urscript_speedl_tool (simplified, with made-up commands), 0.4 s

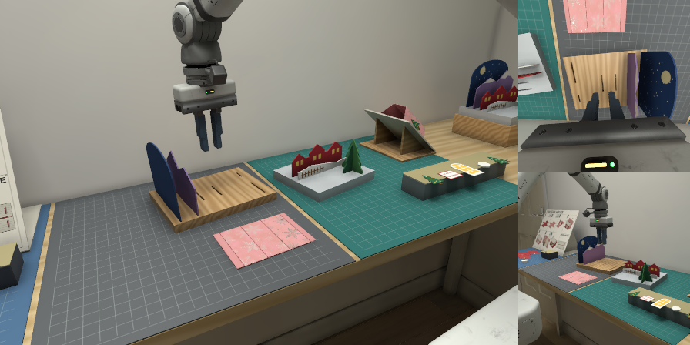R -108 227 674, 1 100 0, -86 1 -52, 18. Camera 357, -2 40 92, 100 5 0

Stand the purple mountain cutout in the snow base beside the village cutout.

speedl(in_tool([-0.020, 0.148, 0.014, -0.01, 0.01, 0.00]), a=5)
rq_move(214)
